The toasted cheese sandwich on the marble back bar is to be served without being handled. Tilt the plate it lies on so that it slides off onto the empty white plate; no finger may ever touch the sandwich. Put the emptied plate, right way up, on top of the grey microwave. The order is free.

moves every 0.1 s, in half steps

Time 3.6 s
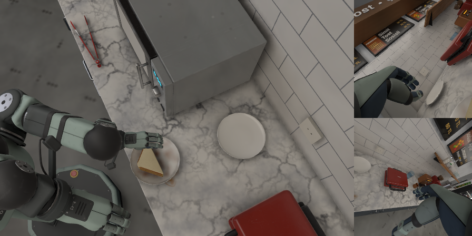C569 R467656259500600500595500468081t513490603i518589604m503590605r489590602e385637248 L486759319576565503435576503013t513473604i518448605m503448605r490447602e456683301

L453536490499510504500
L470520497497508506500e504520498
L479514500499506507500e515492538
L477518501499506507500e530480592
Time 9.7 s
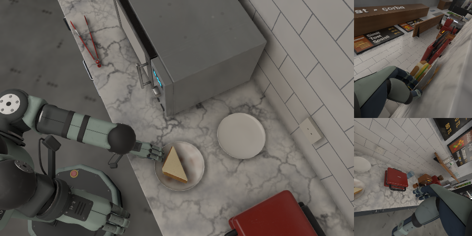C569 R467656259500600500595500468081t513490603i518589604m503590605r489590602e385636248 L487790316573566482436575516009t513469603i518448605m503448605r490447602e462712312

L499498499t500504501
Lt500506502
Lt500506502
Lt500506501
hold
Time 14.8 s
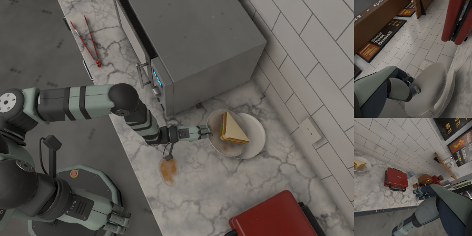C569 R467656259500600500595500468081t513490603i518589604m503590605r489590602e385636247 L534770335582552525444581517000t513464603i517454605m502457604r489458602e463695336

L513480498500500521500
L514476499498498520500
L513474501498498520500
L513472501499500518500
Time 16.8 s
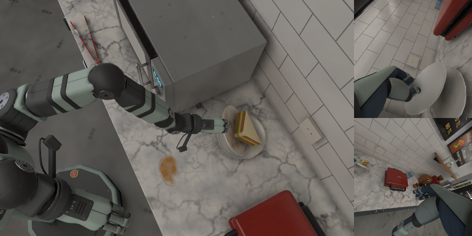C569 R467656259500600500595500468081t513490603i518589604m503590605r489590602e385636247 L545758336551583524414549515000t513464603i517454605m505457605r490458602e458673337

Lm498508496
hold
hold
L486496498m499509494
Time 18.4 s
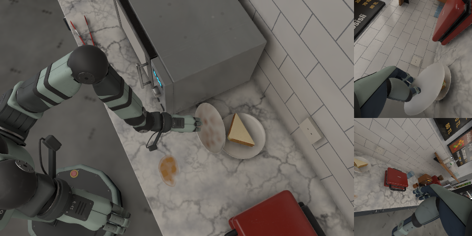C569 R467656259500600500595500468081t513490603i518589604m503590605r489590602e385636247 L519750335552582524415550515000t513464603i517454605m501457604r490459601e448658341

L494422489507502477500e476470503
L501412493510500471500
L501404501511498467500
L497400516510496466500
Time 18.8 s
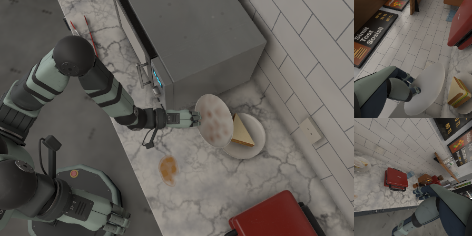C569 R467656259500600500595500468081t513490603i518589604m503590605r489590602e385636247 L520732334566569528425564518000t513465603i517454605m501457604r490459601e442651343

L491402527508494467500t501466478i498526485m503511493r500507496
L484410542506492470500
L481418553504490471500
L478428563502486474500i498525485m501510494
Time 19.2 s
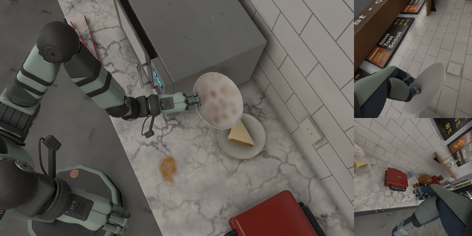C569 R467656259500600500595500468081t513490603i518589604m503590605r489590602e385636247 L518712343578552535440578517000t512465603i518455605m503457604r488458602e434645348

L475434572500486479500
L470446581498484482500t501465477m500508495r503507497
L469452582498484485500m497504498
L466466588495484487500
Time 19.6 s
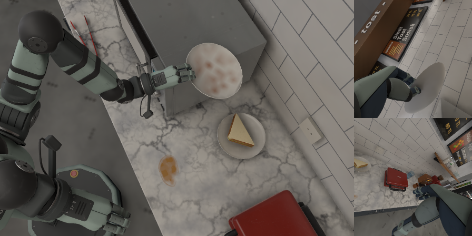C569 R467656259500600500595500468081t513490603i518589604m503590605r489590602e385636247 L513701361580543543449585509000t512465603i518455605m505457605r489458602e427640348

L466470591495484490500m499507496r502509495
L464480594494482492500t502465478m500509495r502510494
L462488595495482493500
L462498598494482495500
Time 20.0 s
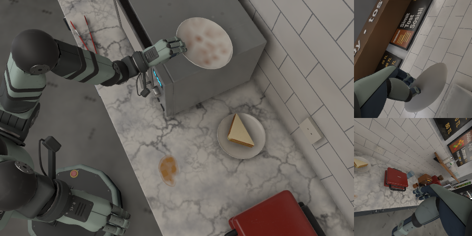C569 R467656259500600500595500468081t513490603i518589604m503590605r489590602e385636247 L506697380576541550453588499000t512465603i517455605m505456605r490457602e429639335

L464506594494484497500
L468520577497488500500
L474532555500492503500
L483540531497494500500
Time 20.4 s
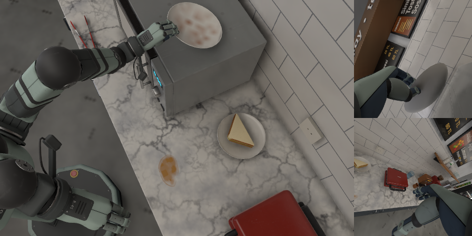C569 R467656259500600500595500468081t513490603i518589604m503590605r489590602e385636247 L501702397572543555453588493000t512465603i517455605m506456605r490457602e439646331

L491542510493496499500
L493540502483496501500
L493536499476494503500e476494551
L497528494472494501500e467490551
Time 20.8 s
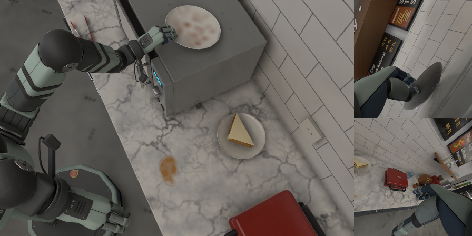C569 R467656259500600500595500468081t513490603i518589604m503590605r489590602e385636247 L500712399569550552452586481000t512465604i517455605m506457605r491458602e436646343

L498522496475494501500t503464477i498524486m499508496r501508495
L499512499485496502500
hold
Lt504462475i498521487r500506496
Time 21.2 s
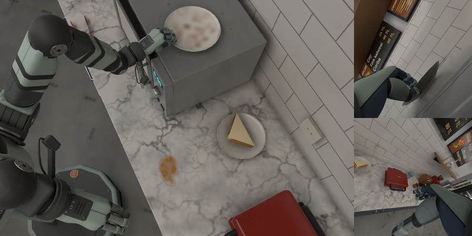C569 R467656259500600500595500468081t513490603i518589604m503590605r489590602e385636247 L500715399567557547452582469000t512467604i518457604m506457604r491459601e432644350

hold
hold
hold
Li498521488r500505497
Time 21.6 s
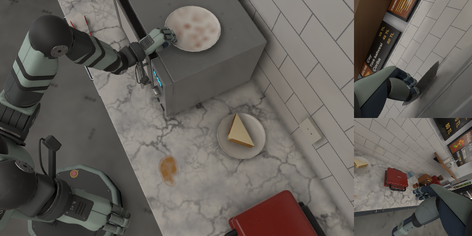C569 R467656259500600500595500468081t513490603i518589604m503590605r489590602e385636247 L500715399567557548452582470000t512467604i518457604m505457604r490459601e432644350

L496500499
L496504499
L499508499
L499510499
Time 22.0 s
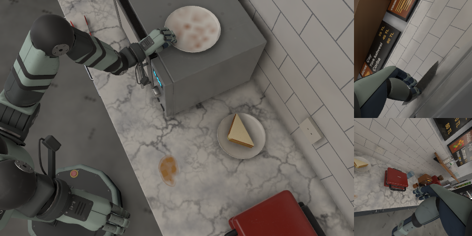C569 R467656259500600500595500468081t513490603i518589604m503590605r489590602e385636247 L500716399567557548452582470000t512467604i518457604m505457604r489458601e432645351

L497510497497500500500
L497498500500500500500t505462475
L497496500499500501500
hold
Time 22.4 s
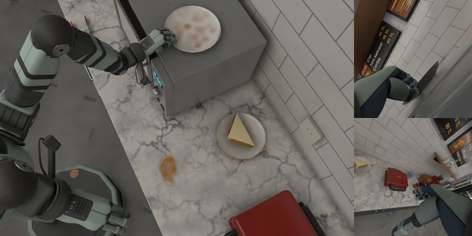C569 R467656259500600500595500468081t513490603i518589604m503590605r489590602e386636247 L500716399567557548452582470000t512467604i518457605m506456605r489458601e432645351

hold
L497498497
hold
hold
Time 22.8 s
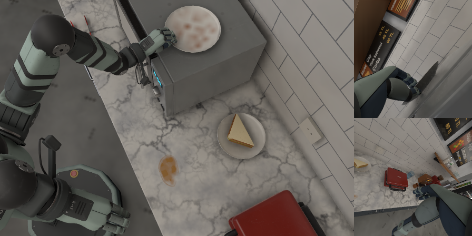C569 R467656259500600500595500468081t513490603i518589604m503590605r489590602e385636247 L500716399567557547452582469000t512467604i518457605m506456605r489458601e432645351

L497492497
L497488497t504468482i498517491m499507496r501504498
L497488497t501486495i499507497m499503499r500501499
Lt500501500i499500500m500499500r500499500
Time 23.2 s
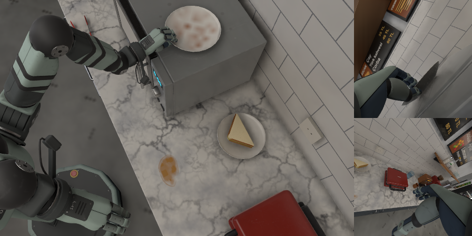C569 R467656259500600500595500468081t513490603i518589604m503590605r489590602e385636247 L500715399567557547452582469000t512468605i518457605m505457605r489458601e432644350

Li500499500
Lt500500499m501498500r500499500
Lt500500499i500499499r500499500
Lt500501499i500497499m501497500r500497500
Lt500505499i500493500m500493500r500492501
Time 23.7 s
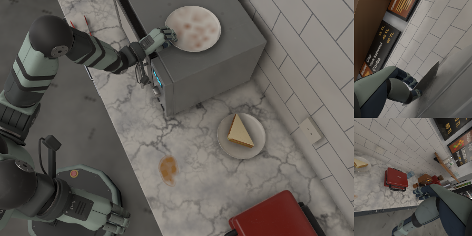C569 R467656259500600500595500468081t513490603i518589604m503590605r489590602e385636247 L500715399567557547452582469004t512471604i517455604m506454605r489456601e432644350

Lt500506500i500492501m499493501r500491501
Lt501505500
L496498499m498497501
L491498495t501500500m498498500r500498500
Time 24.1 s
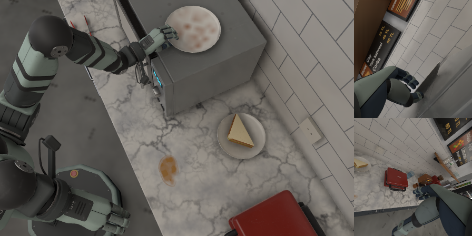C569 R467656259500600500595500468081t513490603i518589604m503590605r489590602e385636247 L500715399567557547452582469017t513476604i517447605m505448605r489447602e432644350

L484498488t500499500
L474496481
L466492478
L457482470
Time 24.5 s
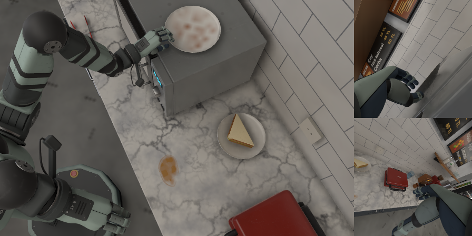C569 R467656259500600500595500468081t513490603i518589604m503590605r489590602e385636247 L495714396567557547452582469017t513476604i517447605m503446605r489446602e428642351

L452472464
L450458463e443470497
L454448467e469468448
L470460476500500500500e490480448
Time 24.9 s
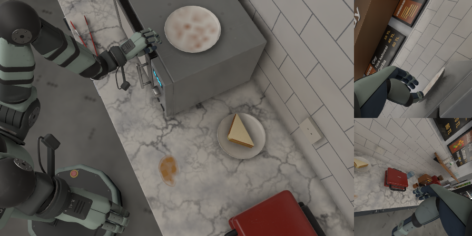C569 R467656259500600500595500468081t513490603i518589604m503590605r489590602e385636247 L486708390567557547452582469017t513476604i517447605m503446605r489446602e416636350

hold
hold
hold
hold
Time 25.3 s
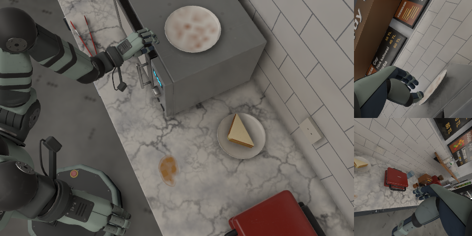C569 R467656259500600500595500468081t513490603i518589604m503590605r489590602e386637248 L485705388567557547452582469017t513476604i517447605m503446605r489446602e416635347

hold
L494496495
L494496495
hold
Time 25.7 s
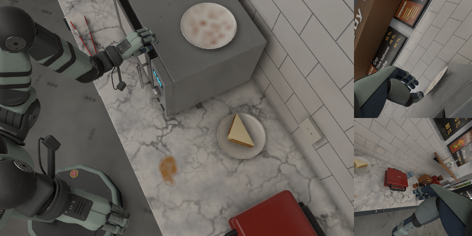C569 R467656259500600500595500468081t513490603i518589604m503590605r489590602e386636247 L484705388567557547452582469017t513476604i517447605m503446605r489446602e415635347

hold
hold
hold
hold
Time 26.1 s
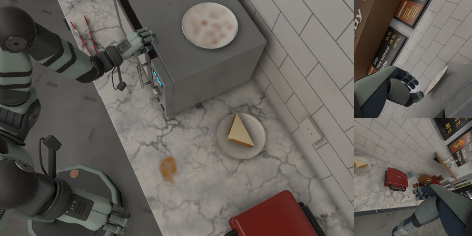C569 R467656259500600500595500468081t513490603i518589604m503590605r489590602e386637247 L484705388567557547452582469017t513476604i517447605m503446605r489446602e415635347

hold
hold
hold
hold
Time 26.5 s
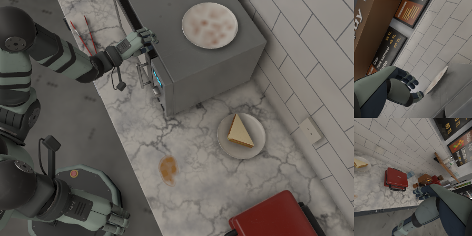C569 R467656259500600500595500468081t513490603i518589604m503590605r489590602e386636247 L484705388567557547452582469017t513476604i517447605m503446605r489446602e415635347

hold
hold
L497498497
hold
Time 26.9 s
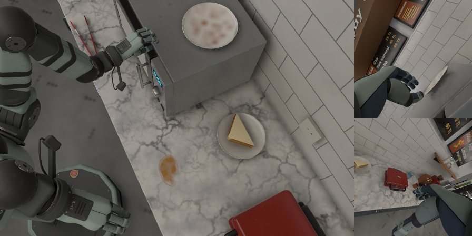C569 R467656259500600500595500468081t513490603i518589604m503590605r489590602e386636247 L484705388567557547452582469017t513476604i517447605m503446605r489446602e415635347

hold
hold
hold
hold
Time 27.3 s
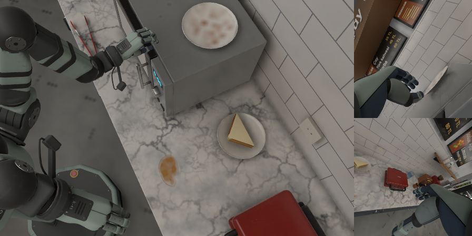C569 R467656259500600500595500468081t513490603i518589604m503590605r489590602e386636247 L484705388567557547452582469017t513476604i517447605m503446605r489446602e415635347

done
